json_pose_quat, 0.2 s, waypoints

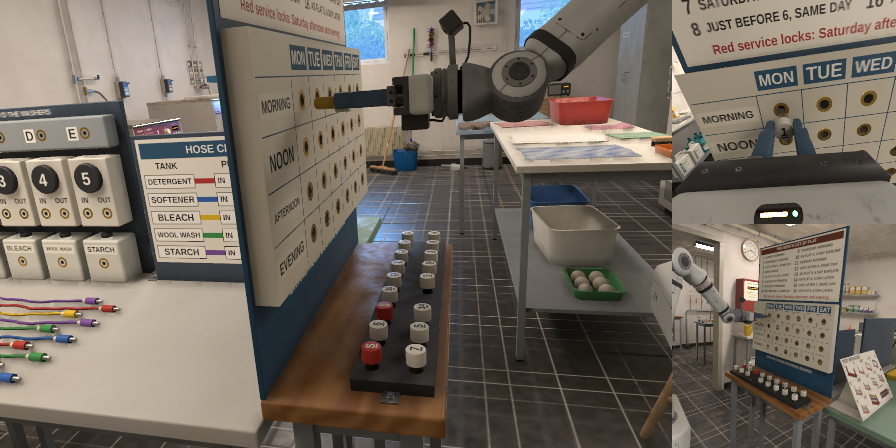R 638 264 1221, 99 11 -1, 11 -99 -5, 25. Camera 400 917 1249, 36 -89 -28, -93 -36 -7
{"arm": {"position": [0.638, 0.264, 1.221], "rotation": [0.056, -0.711, -0.023, -0.700], "gripper": 0.025}}

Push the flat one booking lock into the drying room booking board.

{"arm": {"position": [0.645, 0.267, 1.225], "rotation": [0.063, -0.709, -0.022, -0.702], "gripper": 0.000}}
